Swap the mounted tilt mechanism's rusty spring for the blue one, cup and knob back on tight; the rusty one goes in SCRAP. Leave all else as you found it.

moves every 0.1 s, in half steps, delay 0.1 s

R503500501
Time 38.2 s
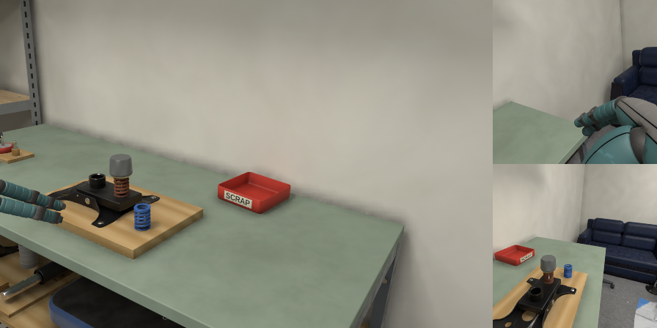C520 R435556365522557579597497475081t513490603i518589604m503590605e332516371

B502497503
B507490511
B514479521
R506502499 B522469532
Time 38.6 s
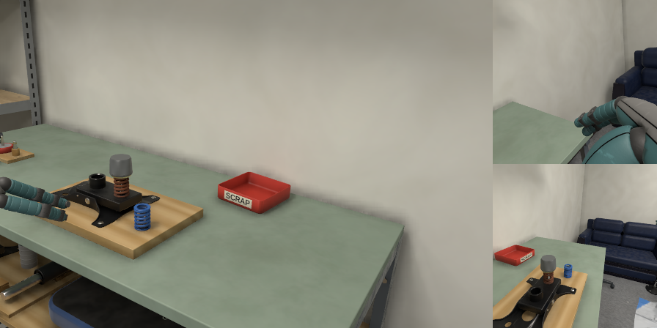C520 R438556367520557579597497478081t513490603i518589604m503590605e336516370

B528459542
B534452551
B538447557
B541444560
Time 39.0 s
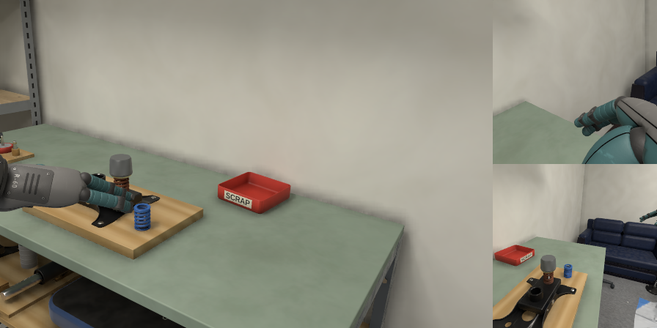C520 R458556375509557581600497491081t513490603i518589604m503590605e356516365

B542442561
B542443561
B540446558
B535451552
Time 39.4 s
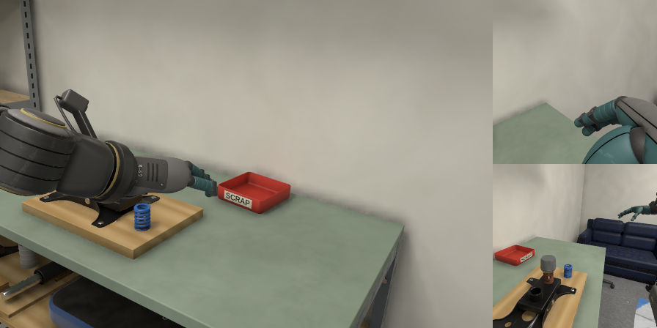C520 R481556390495557582600497508081t513490603i518589604m503590605e382516362

B530458544
B523467535
B516477525
B508487514
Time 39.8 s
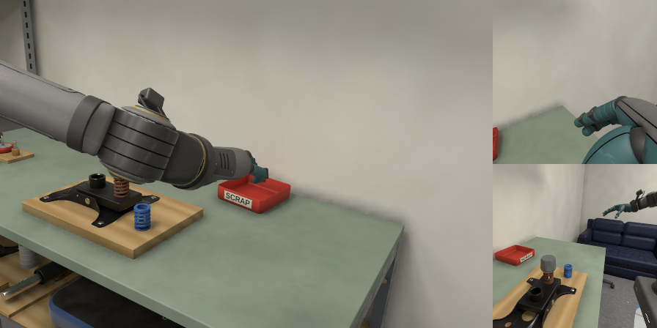C520 R494557401487557581598497518081t513490603i518589604m503590605e398516363

hold
hold
hold
hold
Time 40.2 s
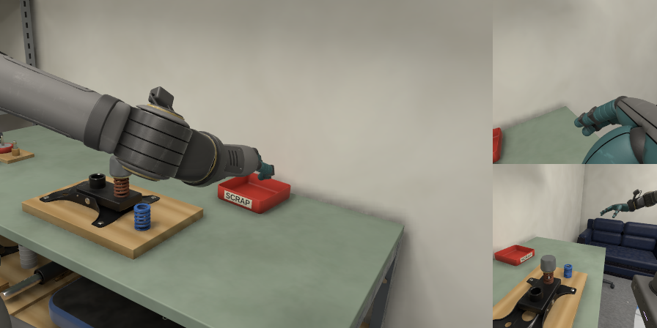C520 R494556401486557581598497519081t513490603i518589604m503590605e399516363

hold
R490500523494502500500t500503501i500497501m500497500
R474500548488502499500t500509501i500491501m500491500
R455500582478504498500t500505501i500495501m500499500
R441500607472504496500t500519503i500489502m500493500
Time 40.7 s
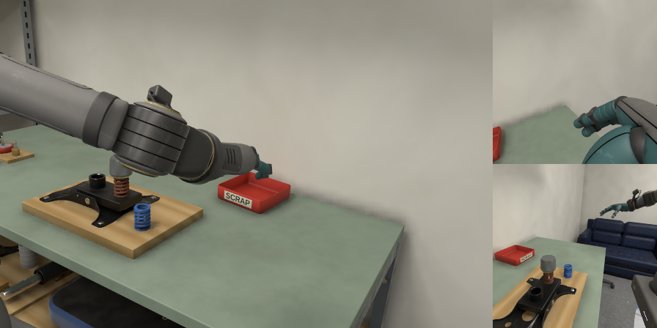C520 R492556405487560579598498518076t513495605i518583606m503584605e395517363

R432502622468506497500t500503500i500498500m500497500
R427502631466506497500t500502500i500497500m500495500
R423502633466506497500t500496498m500497500e445522533
R421502633466508497500t500510500i500494500m500494500e450522546
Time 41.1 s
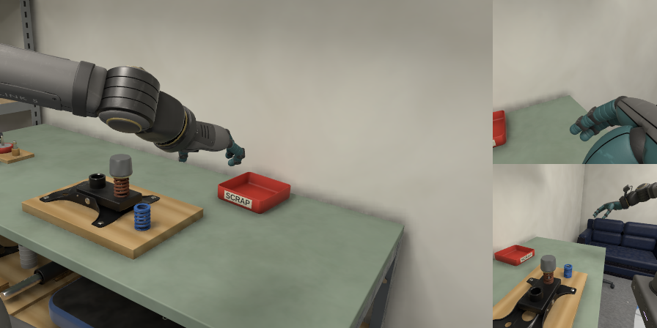C520 R482557423490573568599499516066t513501605i518578606m503581605e385520365

R419506631470510497500t500498499i500501499m500498500e451526556
R412510628474512496500t500509500i500495500m500496500e451530560
R406516622480514498500t500495499i500503499m500502500e445538561
R399520617484516499500i500502500e441546561
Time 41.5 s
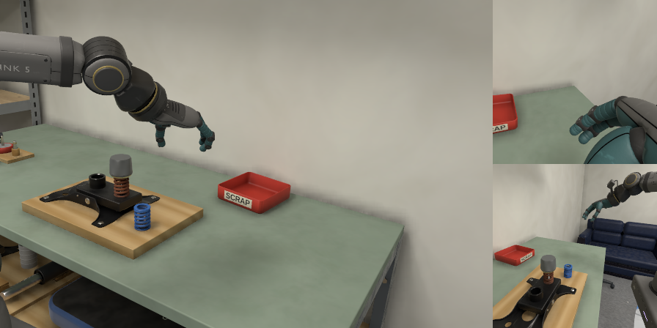C520 R469558443495583555599499510058t513506605i518575606m504577605e377525374

R395524609490520501500m500502500e435558560
R390530601496524500500
R385534592502526500500
R381538584506528500500t500499500
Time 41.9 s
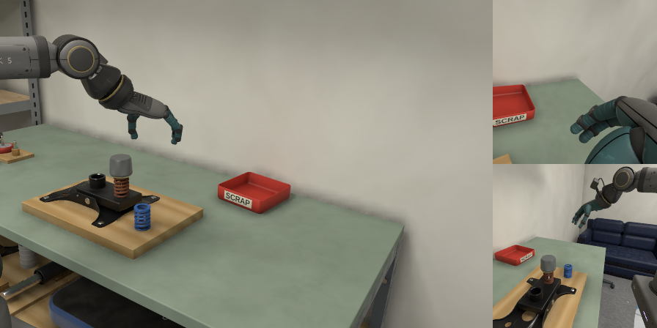C520 R452562459501586550600499499065t513501604i518578606m503578605e366535383

R380540576512530501500
R381540568514530501500
R398536557514526501500
R421528543512520501500
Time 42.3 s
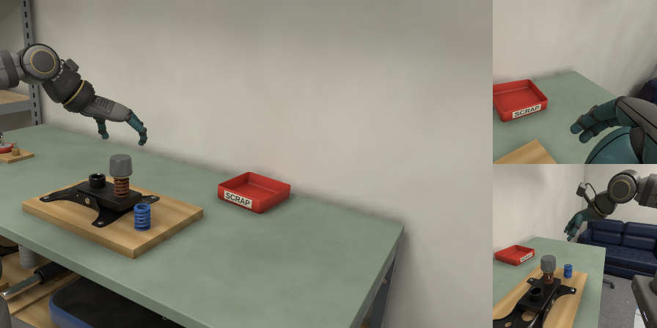C520 R434567472510583554599499483066t513500604i518578606m503578605e356549387

R452518526508514501500
hold
hold
R500500502
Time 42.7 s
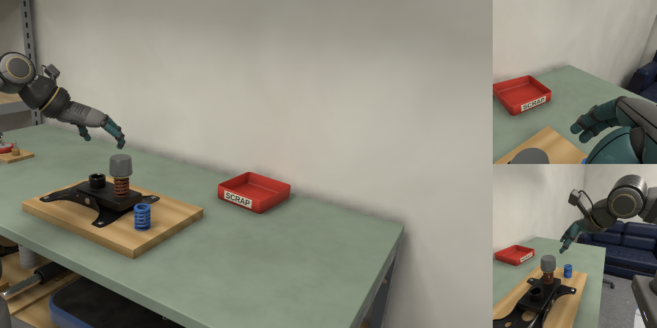C520 R426570476514581557597500476066t513500604i518578606m503578605e354553388

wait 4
R504498500
hold
hold
R511504511486494501500t500502500
R516510523470490504500t500511501i500494501m500497500
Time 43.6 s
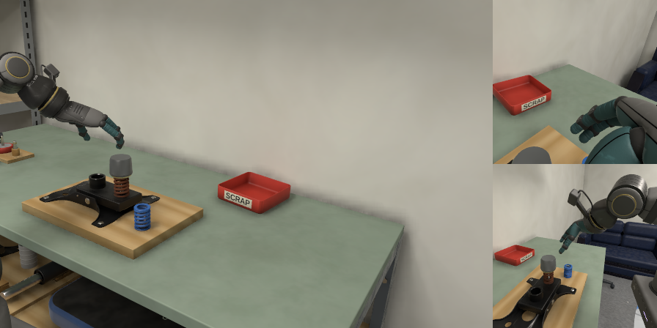C520 R426571477513583555597500477065t513501604i518578606m503578605e354553389

R525518538448482506500t500503500i500499500m500498500e558468573
R532526549431476510500t500508500i500496500m500497500e582470597
R537532557421472511500t500497500i500500499m500499500
R537538559419472513500t500497500
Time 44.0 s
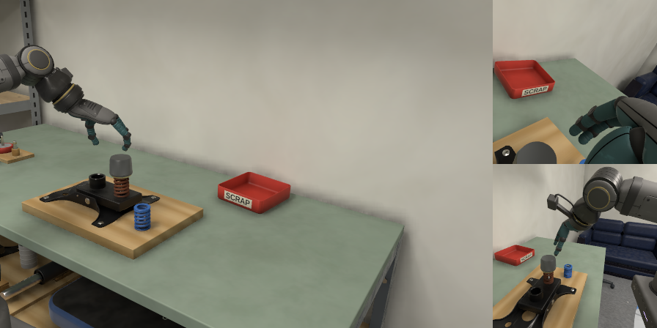C520 R429575482506596528599498487055t513507605i518574606m504576605e365549402

R530546546439478509500
R520554528460486507500i500501500
R511554511482492503500
R504548504
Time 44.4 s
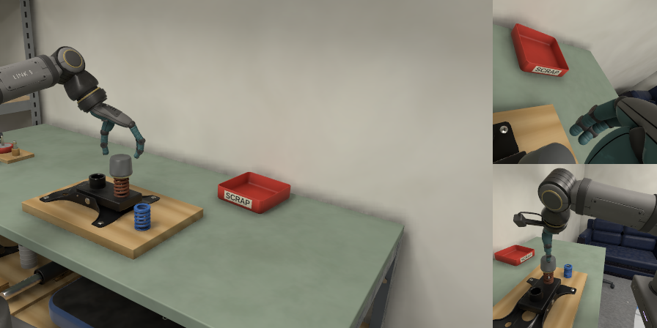C520 R433583487500600500600500497060t512503605i518576605m504576605e376551414

R502532500
hold
hold
hold
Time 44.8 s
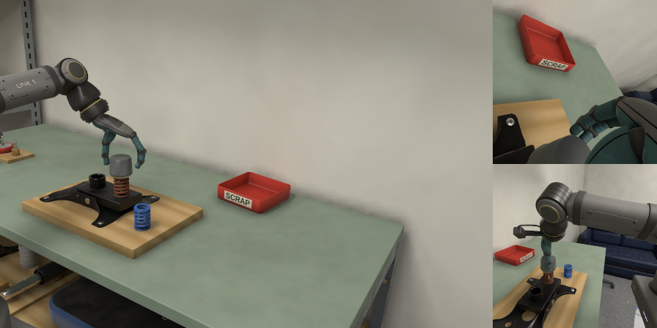C520 R433587487500600500600500498060t512503605i518576605m504576605e376552414

R502500500
hold
Rt500504500i500495500m500495500
R500498498
Rt500504500i500495500m500495500
R500502498t500504500i500495500m500495500
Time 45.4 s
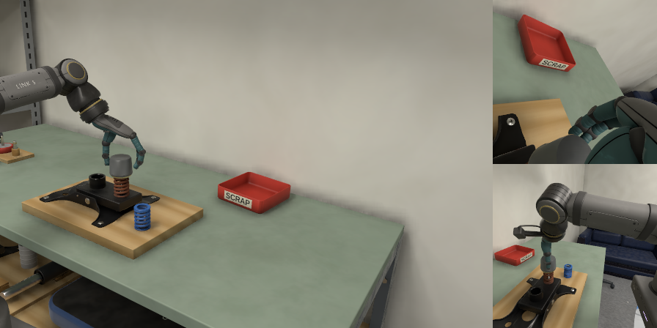C520 R432587487500600500600500498052t513507605i518571605m504571605e375552414

R502504498t500504500i500495500m500495500
Rt500504500i500495500m500495500
Rt500504500i500495500m500495500
Rt500499500i500495500m500495500
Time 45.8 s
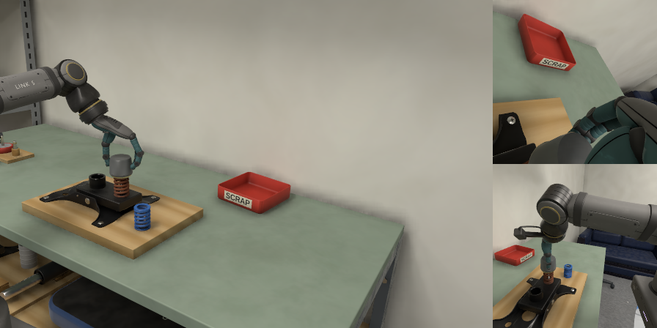C520 R432587487500600500600500498043t513510605i518566605m504566605e375552414

R502500500500494500500i500495500m500495500
R502500500500486500500t500508499m500498499
R500500500500474500500t502526495i499487497m500494498
R500500500500468500500t503540487i499478493m500489496
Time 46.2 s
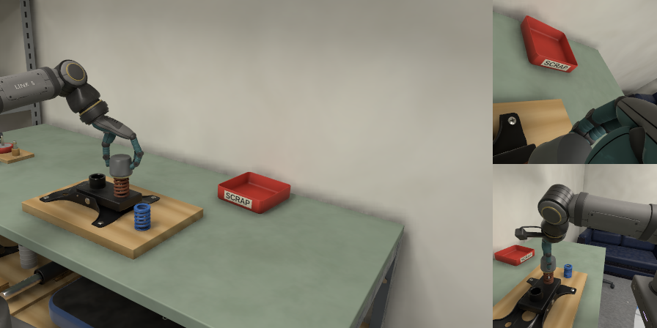C520 R432587487500600500600500503040t513511604i518564606m504564605e374551412

R502500500500462500500t504541485i499474491m500487495
R502500500500458500500t503542484i500472490m500484495
R502500500500452500500
R502500500500446500500
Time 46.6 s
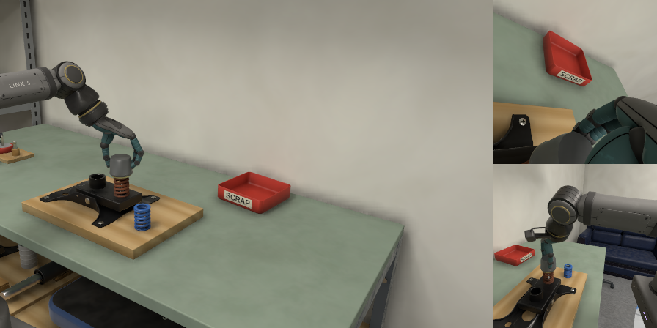C520 R432587487500600500597500525038t513512604i518563605m503563605e372547408

R502500502500442500500
R500500500500436500500
R500500500500428500500
R500500500500420500500
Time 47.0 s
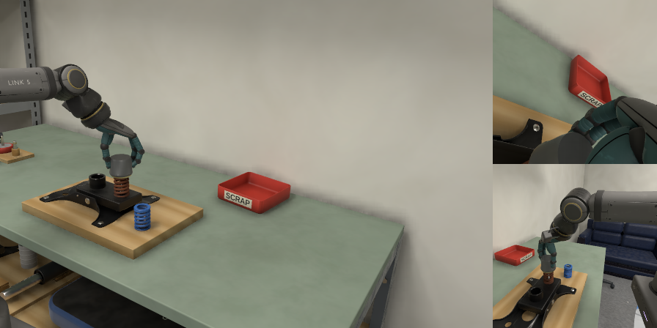C520 R432587487500600500583500555038t512512604i519563605m503563605e374539402

R500500500500412500500
R500502500500404500500
R500502498500394502500
R500502498500382500500
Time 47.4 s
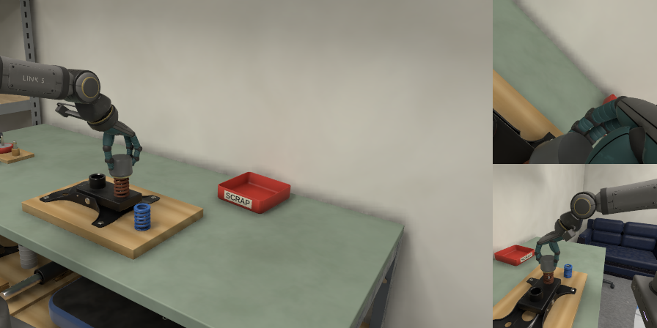C520 R432587487500600499547501588038t512512604i519563605m503563605e388526394

R500500498500374500500e612466493
R500498496502368500500e573498528
R502498496502372502500e535524557
R502500498502384502500e516542577
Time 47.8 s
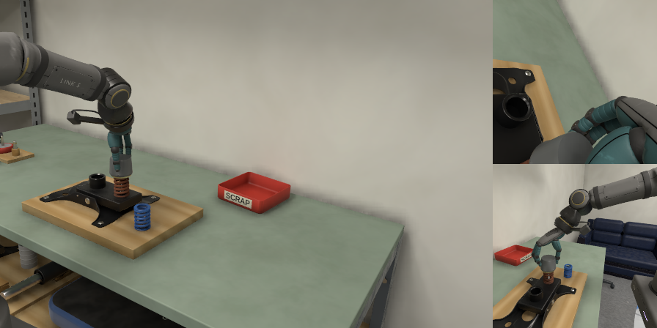C520 R431587487501600499482501598038t512512604i519563605m503564605e401523396

R502500498502410502500e508542570
R502500498502444502500
hold
hold
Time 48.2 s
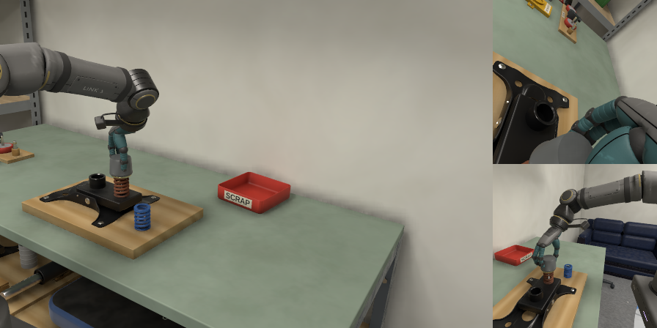C520 R431587487500600501446500584038t512512604i519563605m503563605e403528404

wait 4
Rt502523495i499485497m501492498
R502498500t501500500i500499500m500499500
Rt500499500i500501500m500501500
Rt500499500i500501500m499501500
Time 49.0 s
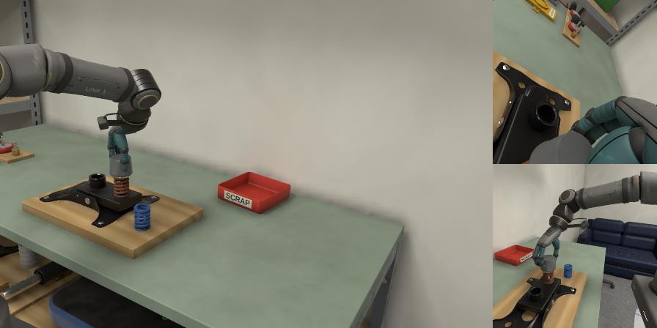C520 R431587487500600500445500583041t513511605i519564606m503564606e403528404

Rt500499500i500502500m500502500
R504498500t500498500i500502500m500503500
R507496511500508500500t500493500i500509500m500508500
R512492525500514500500t500492500i499511500m500510500
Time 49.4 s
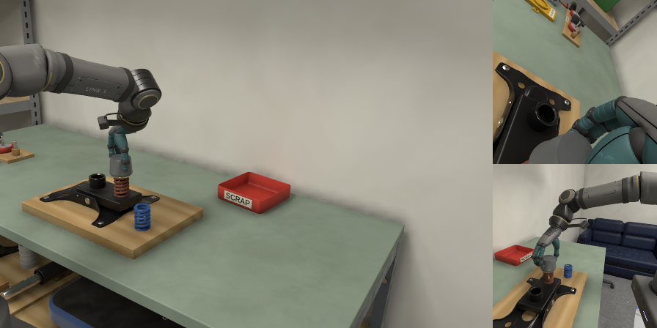C520 R432587487500600500445500584048t512507605i519568606m503568606e403529405

R517490537500522500500t500495500i499507500m500507500
R520488545500524500500
R514490549500524500500t500501500
R505494556500524500500
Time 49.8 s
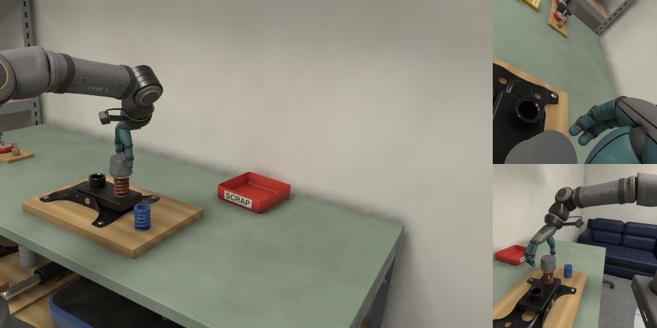C520 R434585493500600500456500590063t513500604i518575606m503575606e403532408

R489496555500524500500t500504500
R472498549500526500500t501505500
R458498530500526500500t502506501
R451498510502526500500t504505501
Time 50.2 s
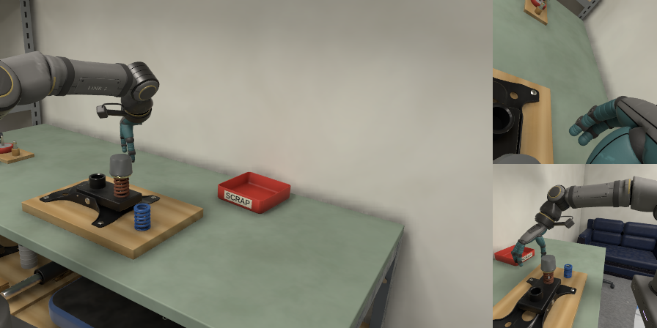C520 R432585501500600500468500595059t509503604i518575606m503575606e400535412

R452498484500526500500
R461498465500526500500t507500500
R480498448500526500500t507496500
R503500442500526500500t505493500
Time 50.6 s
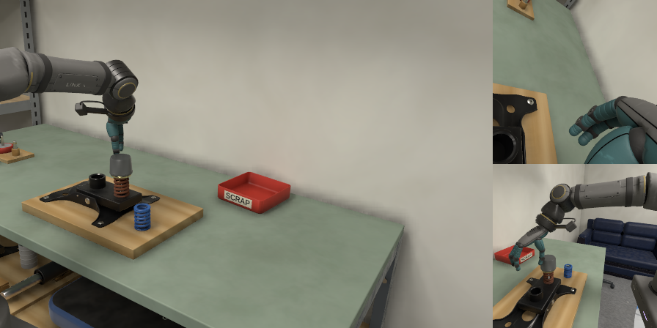C520 R425585498500600500481500598051t514511605i518575606m503575606e394531406

R525500444500526500500t502491499
R540502454500524500500t499491499
R536500469t496492499
Rt494494499
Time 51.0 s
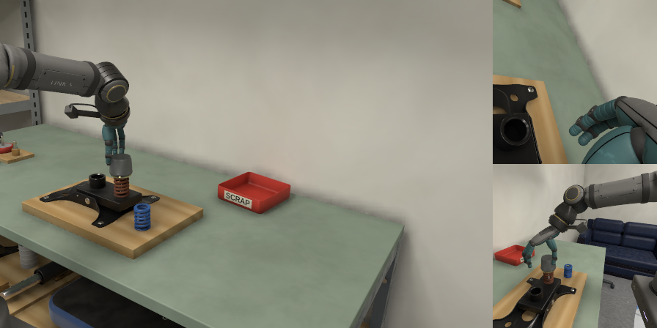C520 R429585491500600500494500600060t519503604i518575606m503575606e392527399

Rt493497500
Rt493499500
R504500500500500500500t494500500
Rt495502500
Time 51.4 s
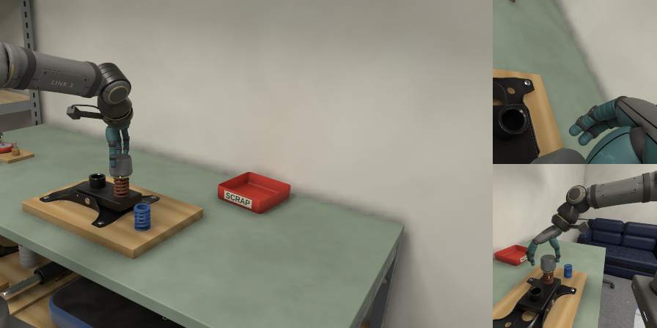C520 R430585490500600500495500600063t514499604i518575606m503575606e392527399

Rt495503500
Rt496504500
hold
Rt497505500
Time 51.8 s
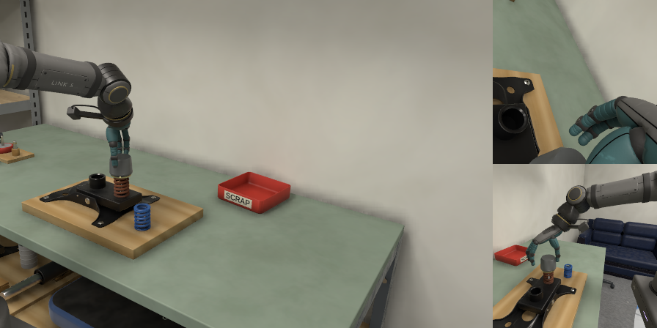C520 R430585490500600500495500600063t512500604i518575606m503575606e392527399

Rt498506501
R508500501500504500500
R522498502500510500500t498507501
R539500507500518500500t498507500
R552500518500522500500t498508500
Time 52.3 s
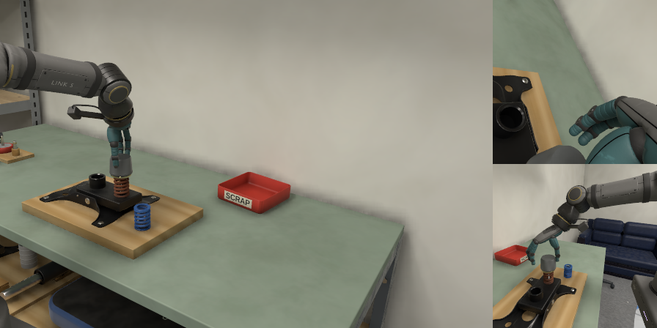C520 R433585490500600500501500600062t512500604i518575606m503575606e392528399

R553500532500524500500
R544498548500524500500t500509500
R525500556500526500500
R501500556500526500500
